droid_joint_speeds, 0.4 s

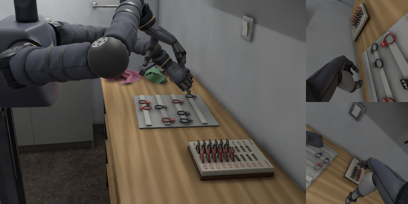R joints 107 40 -76 116 -104 97 -107, 496 -120 313, 0 0 -100, 100 0 0, 96, tips 15 -12 123, 21 106 124, 4 106 125, -13 107 122, -28 104 102. L joints 75 46 -82 102 49 -47 -9, 641 154 109, 54 25 -81, -44 90 -2, 13, tips 15 -27 124, 15 -67 126, 6 -43 74, -10 -40 66, -21 -39 60. Torso joints 637. Base. Camera 335 -1170 627, 11 91 -39, 99 -11 3

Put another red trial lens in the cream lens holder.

[0.00, 0.00, 0.00, 0.00, 0.00, 0.00, 0.00, 0.00, 0.000, 0.000, 0.000, 0.000, 0.000, 0.000, 0.000, 0.000, 0.000, 0.000, 0.000, 0.000, 0.000, 0.000, 0.000, -0.14, 0.53, -0.15, 0.49, 0.41, 0.48, -0.72, 0.99, -0.001, -0.010, -0.004, 0.000, 0.011, -0.003, 0.001, 0.000, -0.003, 0.000, 0.000, 0.000, 0.000, 0.000, 0.000, 0.000, 0.000, 0.000, 0.000]
